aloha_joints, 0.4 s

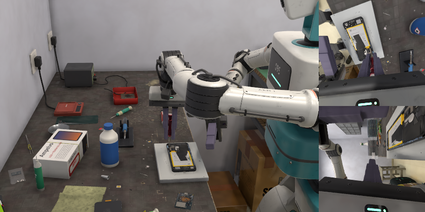R joints 32 65 -75 126 -6 21 -29, 313 -11 86, 16 99 -5, -17 -3 -99, 0. L joints 94 1 -93 80 96 -81 -12, 437 -92 73, 0 -11 -99, 100 0 0, 11. Torso joints 275. Base. Camera 432 973 646, 3 -91 -41, -100 -4 1
[1.643, 0.016, -1.629, 1.395, 1.676, -1.421, -0.203, 0.09, 0.561, 1.135, -1.304, 2.197, -0.112, 0.374, -0.511, 0.00, 0.275, 0.000, 0.000, 0.000]

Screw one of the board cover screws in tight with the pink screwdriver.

[1.604, -0.051, -1.595, 1.230, 1.713, -1.520, -1.230, 0.00, 0.558, 1.134, -1.304, 2.193, -0.112, 0.376, -0.514, 0.00, 0.276, 0.000, 0.000, 0.000]
